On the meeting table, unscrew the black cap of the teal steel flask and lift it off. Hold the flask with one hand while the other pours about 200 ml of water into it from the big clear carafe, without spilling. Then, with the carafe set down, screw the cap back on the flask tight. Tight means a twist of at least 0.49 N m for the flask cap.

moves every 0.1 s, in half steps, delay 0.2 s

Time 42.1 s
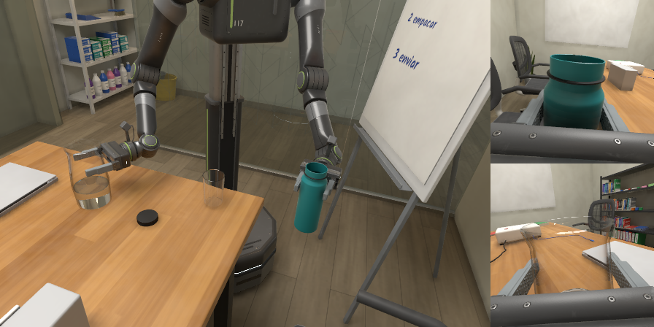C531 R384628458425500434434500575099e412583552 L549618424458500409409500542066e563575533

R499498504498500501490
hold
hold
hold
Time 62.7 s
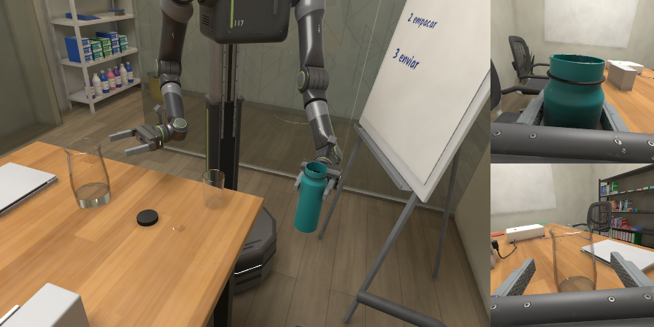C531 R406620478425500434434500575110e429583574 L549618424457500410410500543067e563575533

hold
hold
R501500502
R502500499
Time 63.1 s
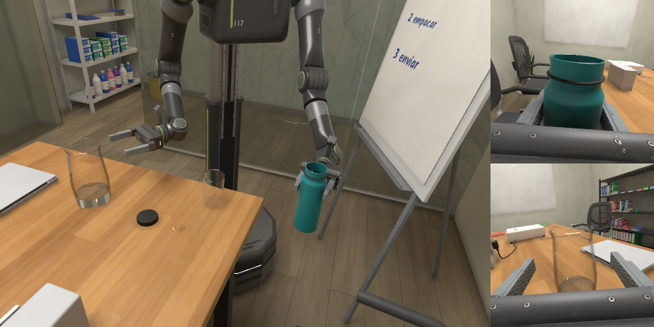C531 R406620478425500434434500575110e429583574 L549618424457500410410500543067e563575533

hold
hold
hold
hold
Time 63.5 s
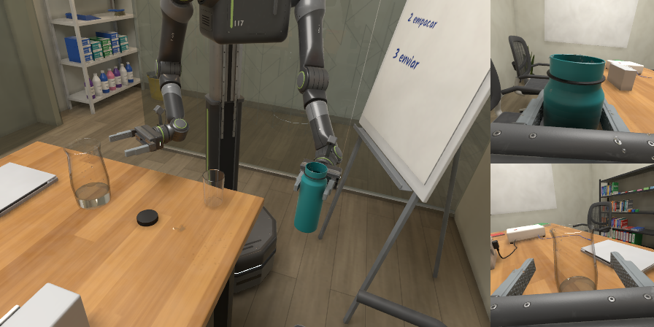C531 R406621477425500434434500575110e429583574 L549618424457500410410500543067e563575533

R503498497503498501500
R509498484506492504500
R517498471510486509500
R524498460513480514500
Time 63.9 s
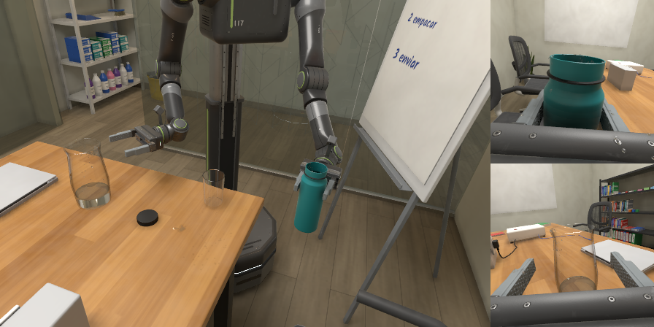C531 R407621477425500434434499575110e429583574 L549618424457500410410500543067e563575533

R533498448519474519500
R542496439523468524500
R551496434523462530500
R560498429526458538500
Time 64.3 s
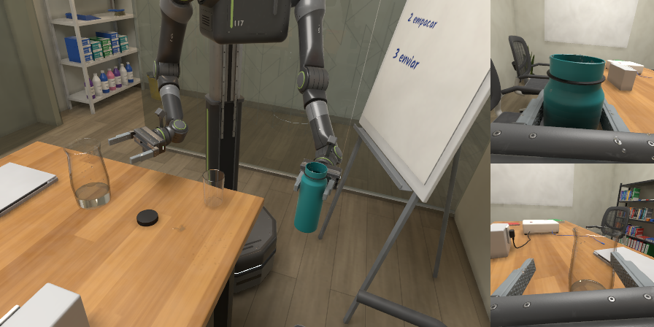C531 R413620466438501421423480560110e427584569 L549618424457500410410500543067e563575533

R570500427528454543500
R579502428526448552500
R587504432525446559500
R591508439525442566500
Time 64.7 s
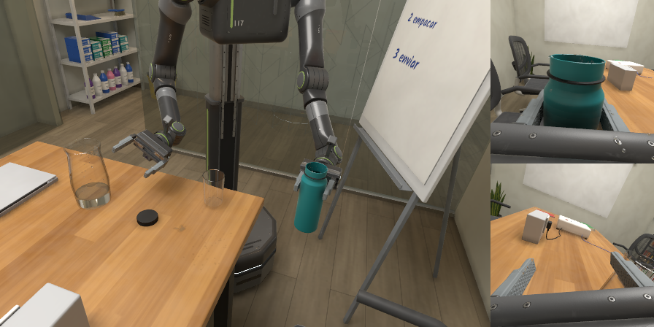C531 R428620449467503406420447526110e424586562 L549618424457500410410500543067e563575533

R594512448521438573500
R593518457517436579500
R588526467514434582500
R579530479510432585500 L501494504
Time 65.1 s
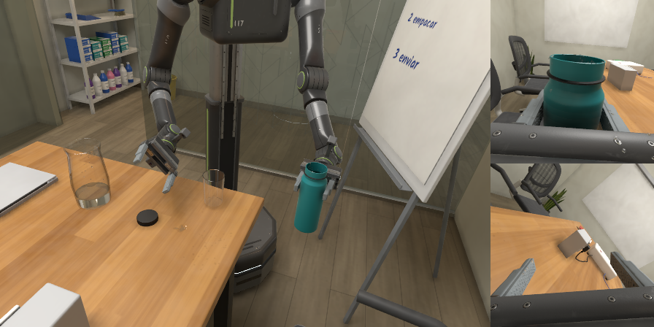C531 R448623436507513401457411485110e421587553 L549618424457500410410500543067e563575533

R569536491505430587500
R555540500503426588500
R539542508500424587500
R521542512500424585500
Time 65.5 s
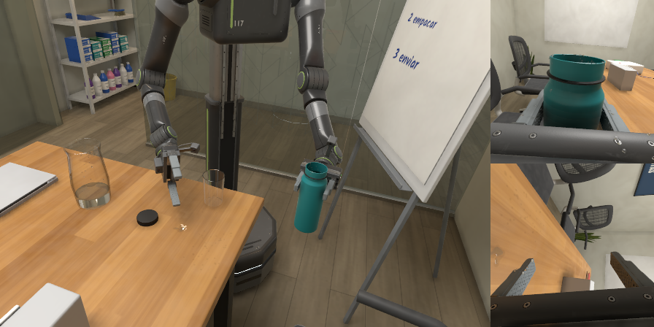C531 R465631432541535416532408477110e417587542 L549618424457500410410500543067e563575533

R505542515498424581500
R488538519499424577500
R474532522501426571500
R461524522503428564500
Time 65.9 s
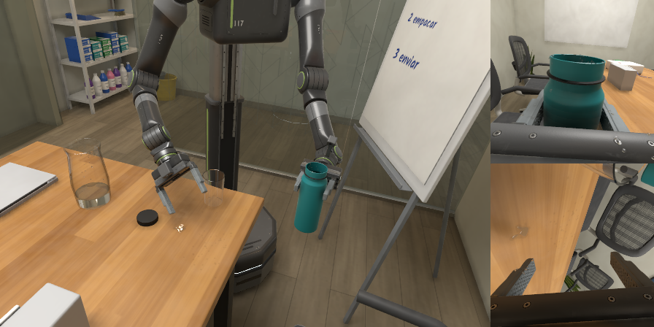C531 R468641434551564443584447515110e414585530 L549618424457500410410500543067e563576533

R451518519506432559500
R445510519508436554500
R443502518511440549500
R442496516512446542500
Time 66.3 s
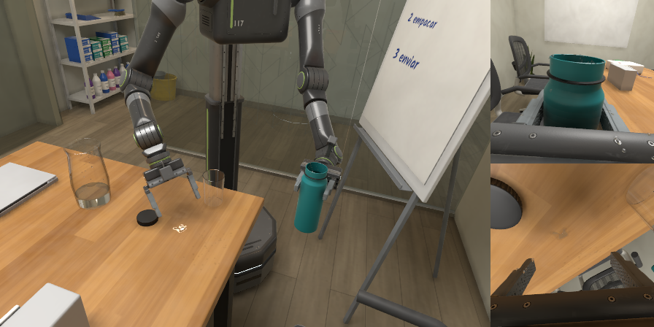C531 R460646437540585466581484556110e412583523 L549618424457500410410500543067e563576534

R443492513513454538500
R449488511513460531500
R455484511513464525500
R463484511512470521500
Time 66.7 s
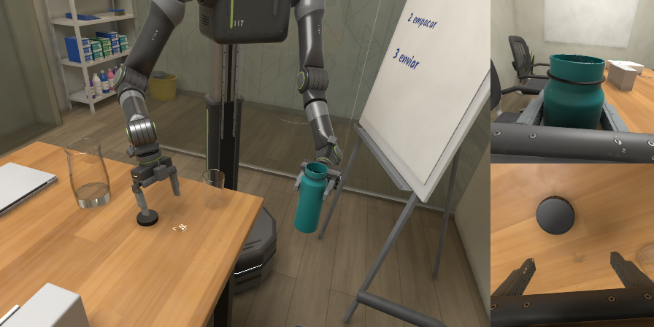C531 R445646440516598489550502587110e410580514 L549618424457500410410500543067e563576534

R469486509508478518500
R477488506506486513500
R487490505504492507500
R495494504503496503500
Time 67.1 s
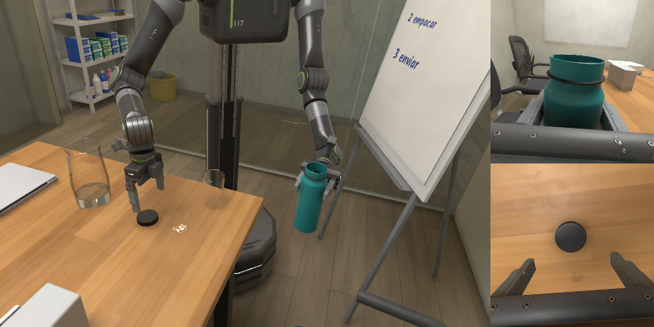C531 R438643442503600498532501595110e409579511 L549618424457500410410500543067e563576534

R499496504501498502500
hold
hold
hold
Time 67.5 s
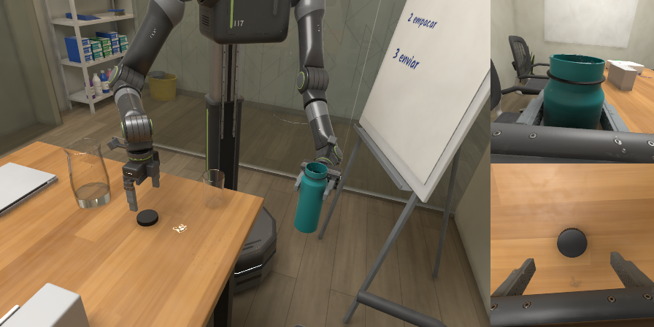C531 R436642442500600500527500596110e409578510 L549618424457500410410500543067e563576534

R501520504500500500475
R499544504
R501556504
R501558502
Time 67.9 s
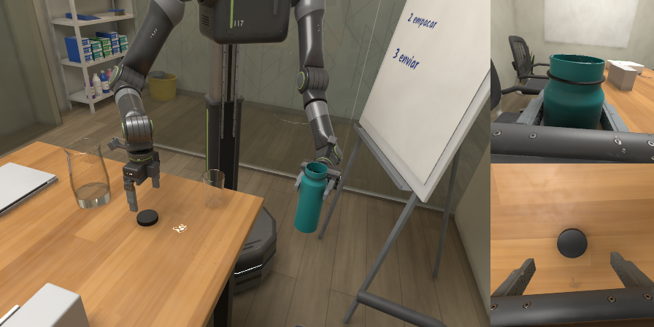C531 R436646442500600500527500596110e412580510 L549618424457500410410500543067e563576534

R501552504
R499542503
R499530504
R501520504
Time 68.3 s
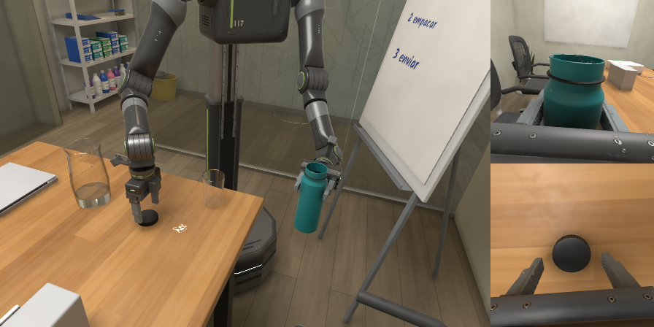C531 R436658442500600501527499596085e417582510 L549618424457500410410500543067e563576534

R501510502
R501500502
hold
R501496502500500500460
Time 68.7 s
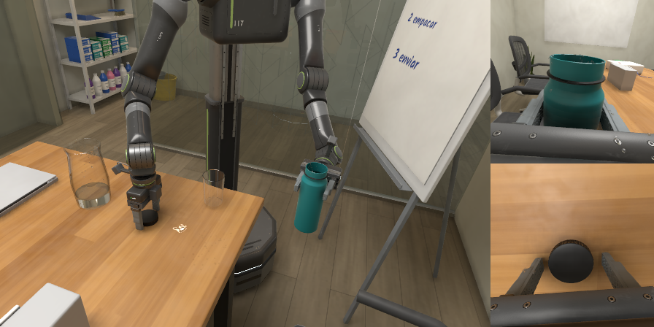C531 R436662442500600501527500596085e419583509 L549618424457500410410500543067e563576534

R501498502500500500460
R501498502498500501460
hold
R501496504500500500460
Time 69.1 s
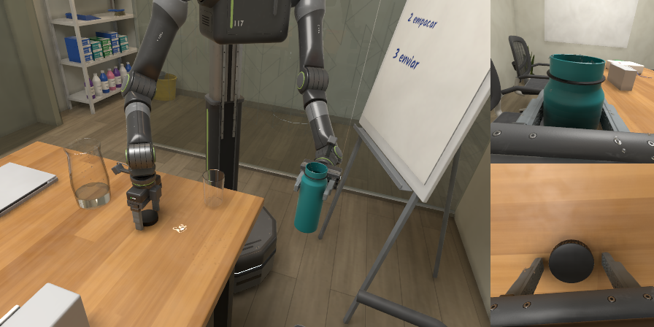C531 R436662442500600501527499596085e419583509 L549618424457500410410500543067e563576534

R501496504499500498460
R501498502499500498490
R499498503500500500490
R501498502500500500490
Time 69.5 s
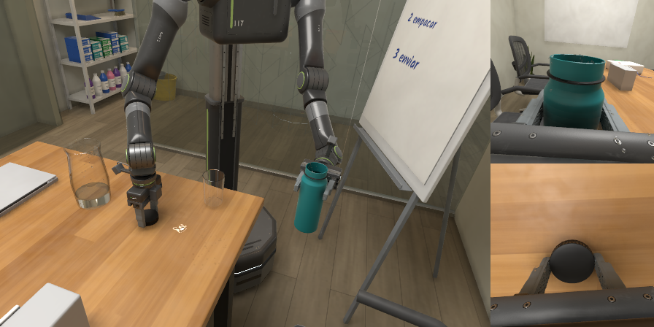C531 R436662442500600500527500596061e418583510 L549618424457500410410500543067e563576534

hold
hold
hold
hold
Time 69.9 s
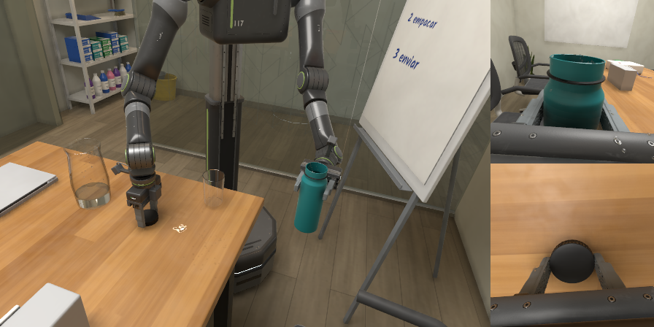C531 R436662442500600500527500596061e418583509 L549618424457500410410500543067e563576534

R501482502500494500500
R504468501501488502500
R516460499501482502500
R532454493500476500500
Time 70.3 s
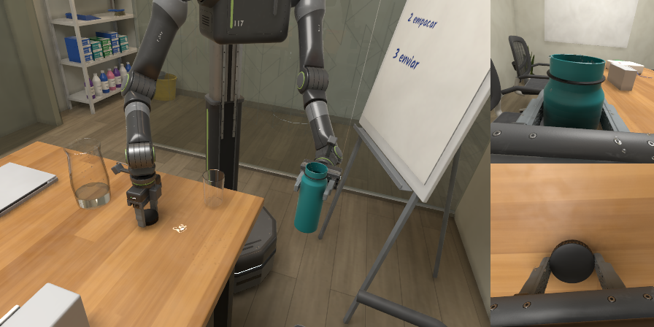C531 R436661442500600500526500597061e418583510 L549618424457500410410500543067e563576534

R549452487500470500500
R562452485500466500500
R570452482500464500500
R573452479500464500500
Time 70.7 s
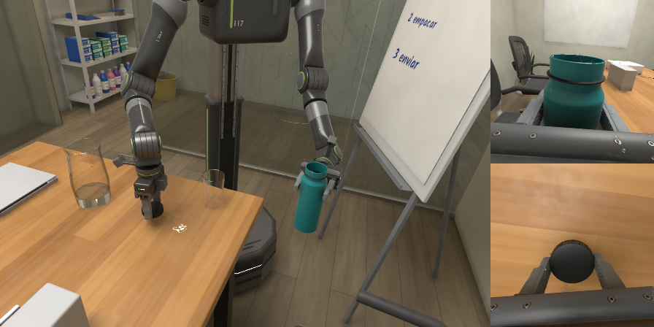C531 R442652440500600500508500600061e419583508 L549618424457500410410500543067e563576534

R576454480499466498500
R576456480499466498500
R576456480500466500500
R580454481500464500500
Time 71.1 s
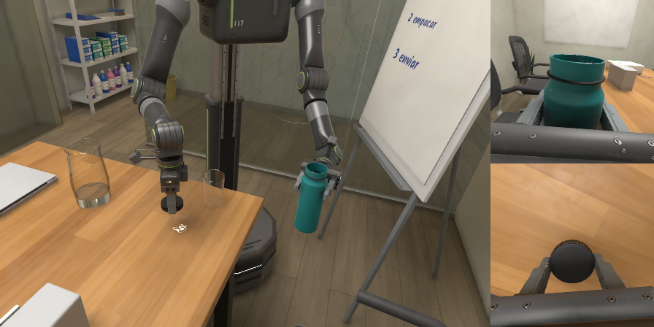C531 R459642435500600500481500598061e429584503 L549618424457500410410500543067e563576534

R580456481500464500490
R580456481500466500490
R578456481499466498490
R578454481499466498500
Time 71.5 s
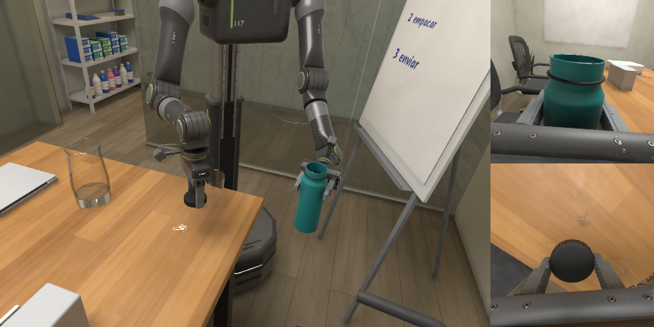C531 R476632431500600500454500589060e443584496 L549618424457500410410500543067e563576534

R580454481498466501500
R581454483498464501500
R580454485500464500500
R579454483500466500500
